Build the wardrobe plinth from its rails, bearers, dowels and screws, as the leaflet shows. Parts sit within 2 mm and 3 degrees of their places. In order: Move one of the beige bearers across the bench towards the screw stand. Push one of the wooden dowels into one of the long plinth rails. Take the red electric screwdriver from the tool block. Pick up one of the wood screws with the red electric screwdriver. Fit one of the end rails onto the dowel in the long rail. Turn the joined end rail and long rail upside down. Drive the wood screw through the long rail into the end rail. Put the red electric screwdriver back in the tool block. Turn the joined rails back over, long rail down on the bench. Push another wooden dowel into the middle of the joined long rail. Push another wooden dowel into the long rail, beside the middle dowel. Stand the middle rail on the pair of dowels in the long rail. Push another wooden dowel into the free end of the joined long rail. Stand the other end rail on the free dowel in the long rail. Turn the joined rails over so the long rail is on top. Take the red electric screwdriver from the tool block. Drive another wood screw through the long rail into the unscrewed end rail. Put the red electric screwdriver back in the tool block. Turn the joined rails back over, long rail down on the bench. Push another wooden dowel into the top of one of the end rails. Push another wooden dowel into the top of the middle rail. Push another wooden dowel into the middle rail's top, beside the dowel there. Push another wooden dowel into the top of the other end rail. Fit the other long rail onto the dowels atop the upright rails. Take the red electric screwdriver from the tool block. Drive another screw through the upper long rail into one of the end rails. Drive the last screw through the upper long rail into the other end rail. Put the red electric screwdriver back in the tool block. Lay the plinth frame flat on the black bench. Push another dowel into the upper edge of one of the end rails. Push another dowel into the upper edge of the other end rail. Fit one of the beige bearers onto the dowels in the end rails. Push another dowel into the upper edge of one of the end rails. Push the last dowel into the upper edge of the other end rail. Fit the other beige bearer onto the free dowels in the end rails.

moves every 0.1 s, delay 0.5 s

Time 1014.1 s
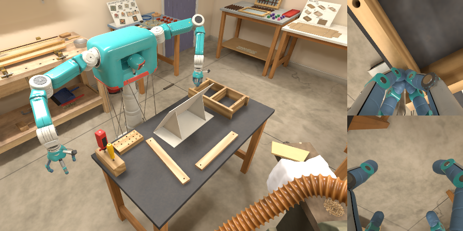C541 R364721415498600501421499438091t500447624i553500623m500552623r447500623e337651479 L546736618501600499586499450000t500506624i507500625m500493623r494500624e545635672

L500486502t500501500i501500500m500499500r499500500
L500476501t500502500i503500500m500497500r498500500
L500474500t500508499i508500499m500492500r493500499
L500479500t500510499i510500499m500490500r490500499
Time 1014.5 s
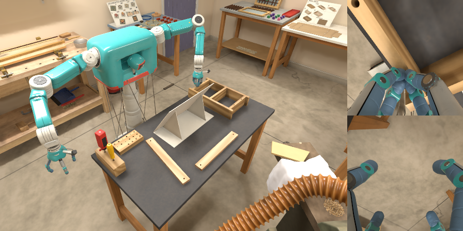C541 R364721415498600501421499438091t500447624i553500623m500552623r447500623e337651479 L546736618501600499586499450000t500506624i508500625m500493623r494500624e545635672

L501487500t500508499i508500499m500492500r492500500
hold
Lt500501500i502500500r498500500
hold
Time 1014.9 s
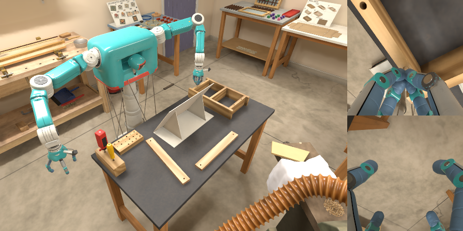C541 R364721415498600501421499438091t500447624i553500623m500552623r447500623e336651479 L546729619500600500586500450003t500508625i509500625m500492623r492500624e543632676

R501497501 Lt500503500i503500500m500496500r496500500
R508488505500502500500 Lt500512500i512500500m500488500r487500500
R517477510500504500500 Lt500520500i520500500m500480500r480500500
R527464515500506500500 Lt500524500i525500500m500475500r475500500
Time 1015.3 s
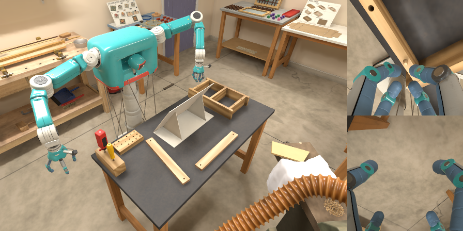C541 R364721415498600501421499438091t500447624i553500623m500552623r447500623e336651479 L546725618500600500586500449020t500517623i517500623m500484623r484500623e542630678

R535455518500507499500 Lt500524500i526500500m500474500r474500500
R538450520500508499500
R541450522500509499500 Li510500499
R545455524500510500500 Lt500503499
